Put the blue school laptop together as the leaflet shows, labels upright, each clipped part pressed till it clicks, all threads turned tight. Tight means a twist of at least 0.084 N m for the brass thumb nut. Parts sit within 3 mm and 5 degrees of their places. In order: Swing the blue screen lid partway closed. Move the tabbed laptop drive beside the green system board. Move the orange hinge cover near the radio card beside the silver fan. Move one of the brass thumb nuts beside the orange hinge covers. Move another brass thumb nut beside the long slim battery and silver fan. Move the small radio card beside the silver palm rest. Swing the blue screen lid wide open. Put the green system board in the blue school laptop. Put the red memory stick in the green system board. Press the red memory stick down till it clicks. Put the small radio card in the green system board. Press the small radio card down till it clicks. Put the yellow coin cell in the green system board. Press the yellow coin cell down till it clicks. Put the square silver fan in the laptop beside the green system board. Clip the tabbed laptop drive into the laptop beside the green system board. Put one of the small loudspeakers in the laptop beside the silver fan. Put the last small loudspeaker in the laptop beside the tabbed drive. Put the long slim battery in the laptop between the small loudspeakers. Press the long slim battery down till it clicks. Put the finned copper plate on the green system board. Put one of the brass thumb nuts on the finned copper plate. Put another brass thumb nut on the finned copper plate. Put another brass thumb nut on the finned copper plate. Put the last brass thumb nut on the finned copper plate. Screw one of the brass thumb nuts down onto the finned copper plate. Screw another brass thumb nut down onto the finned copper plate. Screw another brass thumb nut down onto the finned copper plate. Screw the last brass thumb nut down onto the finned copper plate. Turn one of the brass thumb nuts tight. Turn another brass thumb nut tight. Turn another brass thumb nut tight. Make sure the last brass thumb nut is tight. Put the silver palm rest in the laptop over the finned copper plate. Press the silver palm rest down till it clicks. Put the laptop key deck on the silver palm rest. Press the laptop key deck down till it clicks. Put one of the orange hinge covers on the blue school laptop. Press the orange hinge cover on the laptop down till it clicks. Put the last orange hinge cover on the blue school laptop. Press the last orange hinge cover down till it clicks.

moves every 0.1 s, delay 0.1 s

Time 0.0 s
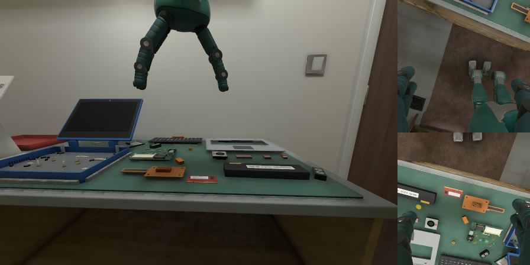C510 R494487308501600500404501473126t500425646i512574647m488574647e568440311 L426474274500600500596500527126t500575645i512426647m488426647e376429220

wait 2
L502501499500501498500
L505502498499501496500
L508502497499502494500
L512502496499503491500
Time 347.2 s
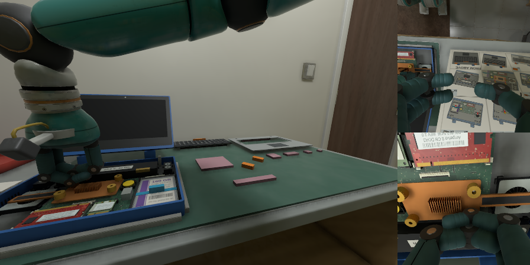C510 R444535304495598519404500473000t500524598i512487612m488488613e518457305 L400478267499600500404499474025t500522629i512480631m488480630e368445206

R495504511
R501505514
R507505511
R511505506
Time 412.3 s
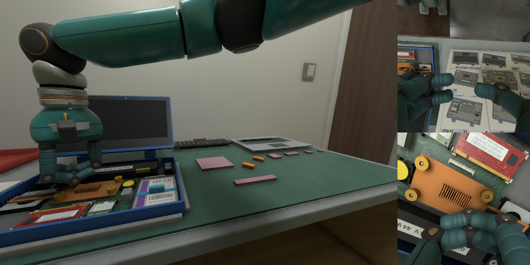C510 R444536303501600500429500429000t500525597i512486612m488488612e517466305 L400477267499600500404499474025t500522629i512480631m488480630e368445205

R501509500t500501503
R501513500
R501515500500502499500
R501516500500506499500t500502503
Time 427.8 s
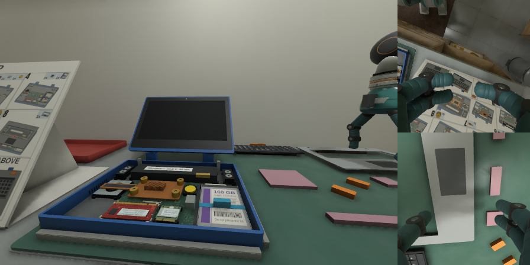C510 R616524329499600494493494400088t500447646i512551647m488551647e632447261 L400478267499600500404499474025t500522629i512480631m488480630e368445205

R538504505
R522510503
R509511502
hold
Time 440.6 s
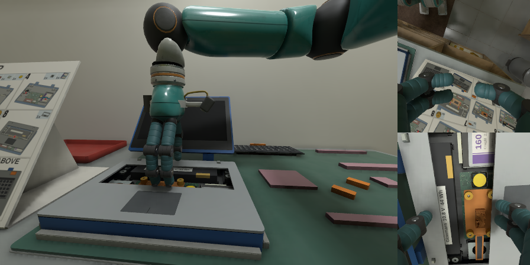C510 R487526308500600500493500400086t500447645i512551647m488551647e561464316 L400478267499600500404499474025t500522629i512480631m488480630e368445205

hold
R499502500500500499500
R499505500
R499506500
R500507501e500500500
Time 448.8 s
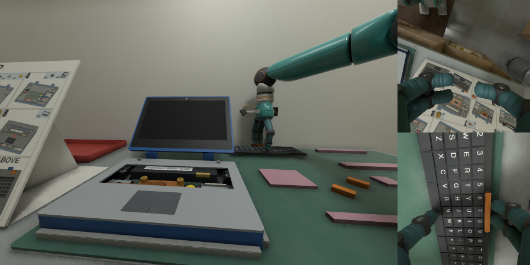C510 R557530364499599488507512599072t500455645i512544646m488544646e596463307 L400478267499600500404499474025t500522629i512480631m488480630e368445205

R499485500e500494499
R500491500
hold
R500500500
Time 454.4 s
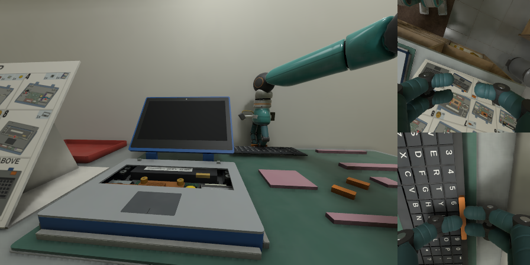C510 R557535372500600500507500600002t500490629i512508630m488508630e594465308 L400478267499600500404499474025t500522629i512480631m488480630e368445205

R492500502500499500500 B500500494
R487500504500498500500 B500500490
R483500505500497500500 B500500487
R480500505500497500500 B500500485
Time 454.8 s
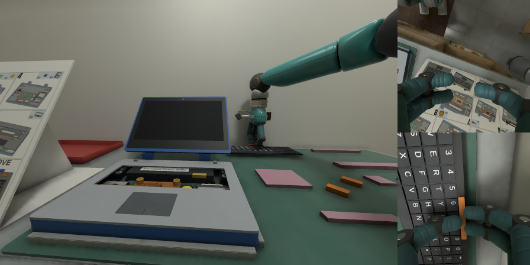C510 R552535373500600499504501600002t500489629i512508631m488508630e590466310 L400478267499600500404499474025t500522629i512480631m488480630e368445205

R477500505500496500500 B501499482
R475501505500496499500 B501499480
R475501506500496499500 B500500479
R475500505500496500500 B500500479
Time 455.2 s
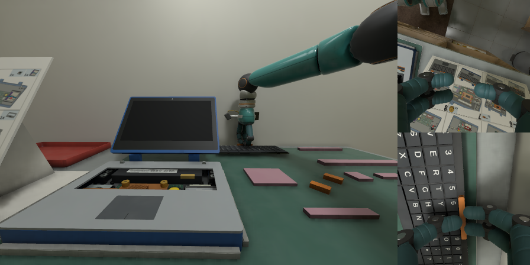C510 R541535375501600499498501600002t500489629i512508631m488508630e581468313 L401478267499600500404499474025t500522629i512480631m488480630e368445205

R475500504500496500500 B500499480
R477501504500496500500 B500499481
R480501504500497500500 B500500484
R484500503500498500500 B500500486
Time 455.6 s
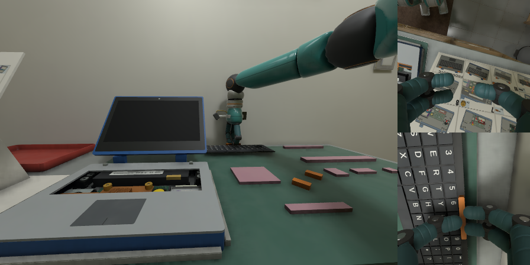C510 R531535377500600499493501600001t500489629i512508631m488508630e572469315 L401478267499600500404499474025t500522629i512480631m488480630e368445205

R487500501500498500500 B500500490
R492501501 B501500493
R496501500
hold
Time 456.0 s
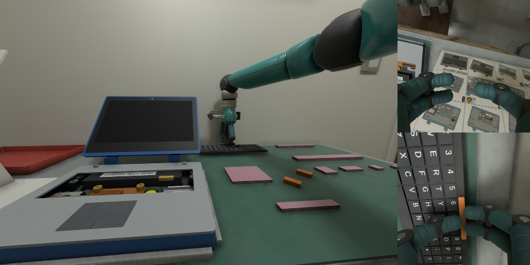C510 R527535377500600499491501600001t500489629i512508631m488508630e568470316 L401478267499600500404499474025t500522629i512480631m488480630e368445205

hold
hold
R500491499
R500481497
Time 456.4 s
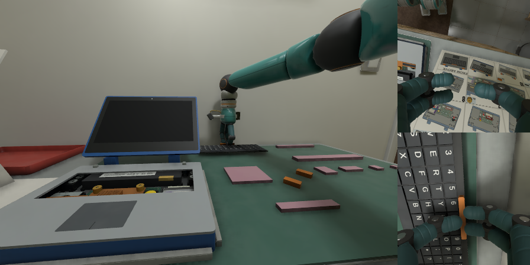C510 R527534377500600499491501600002t500489629i512508631m488508630e569469316 L400478267499600500404499474025t500522629i512480631m488480630e368445205

R503477485
R507480470
R510487457
R511495449e547488483
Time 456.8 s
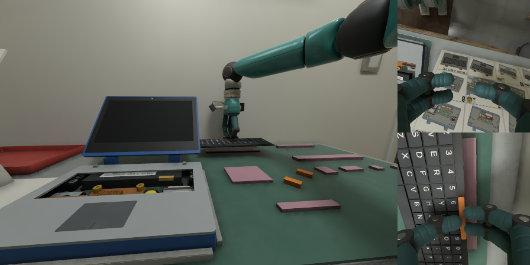C510 R530526365501600500491500600001t500489629i512508631m488508630e583463312 L400478267500600500404499474025t500522629i512480631m488480630e368445205

R511499445e542488482
R510499445e536490482
R510500445e533491481
R507500445
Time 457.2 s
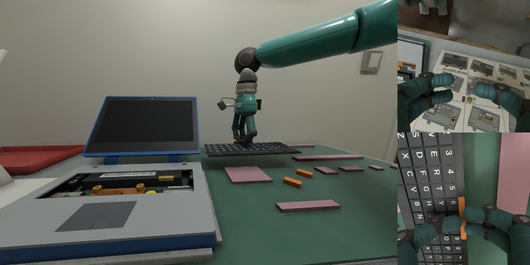C510 R535525341501600500491500600001t500489629i512508631m488508630e599458304 L400478267500600500404500474025t500522629i512480631m488480630e368445205

R494499448499500501500
R479499453501500501500
R462499466502500500500
R450499479502500500500
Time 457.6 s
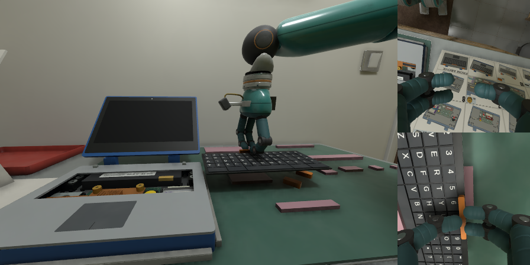C510 R530525323500600502491498600001t500489629i512508631m488508630e603457302 L401478267499600500404499474025t500522629i512480631m488480630e368445205

R445499488503500501500e454501523
R444499492503500501500
R445499493503500500500
R445499493504500500500
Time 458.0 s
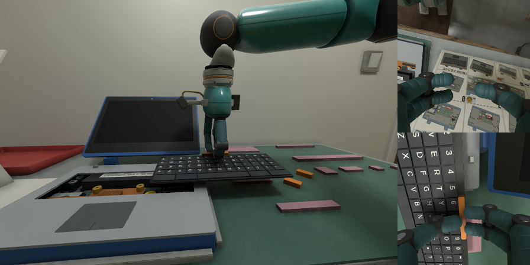C510 R504525317500600508491492599002t500489629i512508631m488508630e578459313 L401478267499600500404499474025t500522629i512480631m488480630e368445205

R444498493504500501500
R445499493504500501500e446500505
R448499494504500501500e449499501
R452499494504500501500e452498497
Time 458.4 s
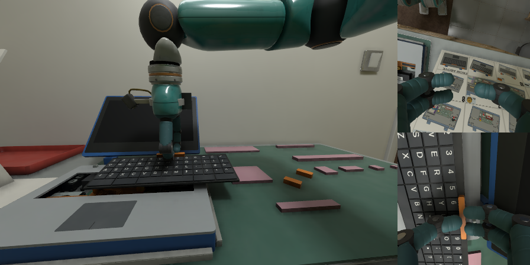C510 R480524314500599514491486599002t500489629i512508631m488508630e554459316 L400478267499600500404499474025t500522629i512480631m488480630e368445205

R463499495e464499496
R476499497502500501500
R489500499
hold
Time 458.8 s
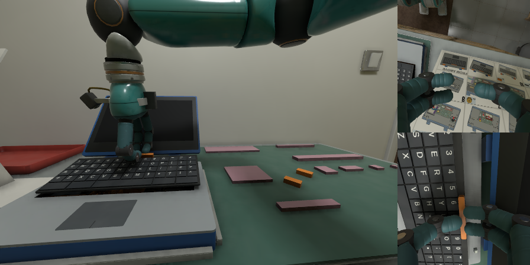C510 R468524313499599517491483598002t500489629i512508631m488508630e542459314 L400478267499600500404499474025t500522629i512480631m488480630e369445205

hold
hold
R499500499
R498501497
R499502497
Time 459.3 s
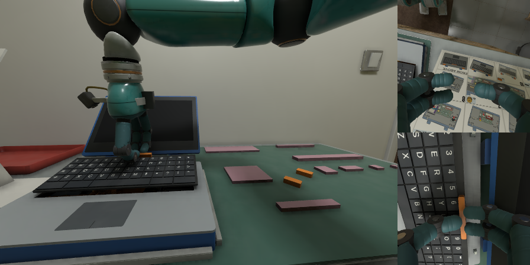C510 R468524312499599517491483598002t500489629i512508631m488508630e542459314 L400478267499600500404499474025t500522629i512480631m488480630e368445205

R500503498
R500504499
R500505500
R500505500
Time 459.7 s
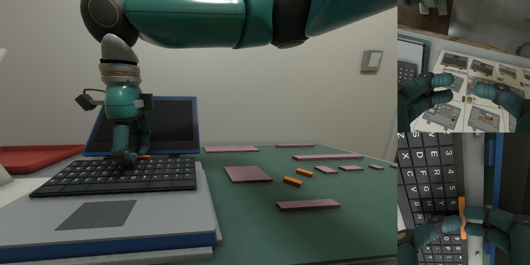C510 R468525312499599517491483598002t500489629i512508631m488508630e542460314 L400478267499600500404499474025t500522629i512480631m488480630e368445205

R500504500
R500504500
R500504500
R500504500t500513492i500487491m500487492
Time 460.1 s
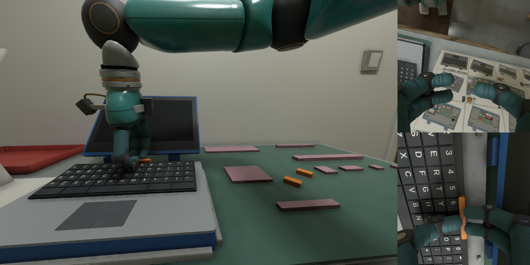C510 R468527312499599517491483598001t500490629i512508631m488508631e542461314 L400478267499600500404499474025t500522629i512480631m488480630e368445205

R500505500
R500505500
R500504500
R500503499
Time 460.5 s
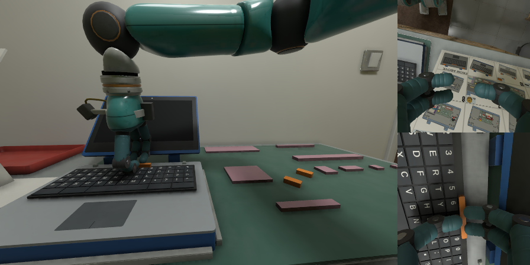C510 R467529312499599517491483598001t500490629i512508631m488508631e542462314 L400478267499600500404499474025t500522629i512480631m488480630e368445205

R500500500
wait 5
R500500499t500512492i500488492m500489492
Rt500506497i500494497m500495497
Rt500499500i500501500m500501500
Rt500498500i500502500m500502500
Rt500497500i500503500m500503500
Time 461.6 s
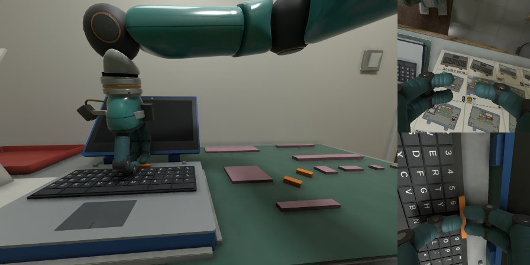C510 R467529312499599517491483598002t500489629i512508631m488508631e541462314 L400478267499600500404499474025t500522629i512480631m488480630e368445205

hold
Rt500499500
hold
hold
R500495500
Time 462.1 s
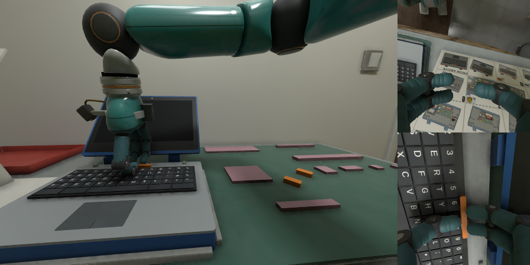C510 R467529312499599517491483598007t500487629i512511631m488511631e541462314 L400478267499600500404499474025t500522629i512480631m488480630e368445205

R500488498
R501489489496500500500i500501500m500501500
R501496478490500499500
R501501474488500499500
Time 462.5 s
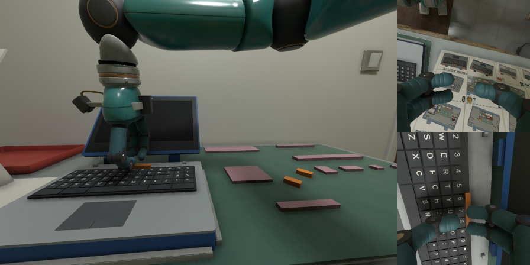C510 R468526307499600510491490599008t500487629i512511631m488511631e542462314 L400478267499600500404499474025t500522629i512480631m488480630e368445205

R501501478490500499500
R501501486494500499500
hold
hold
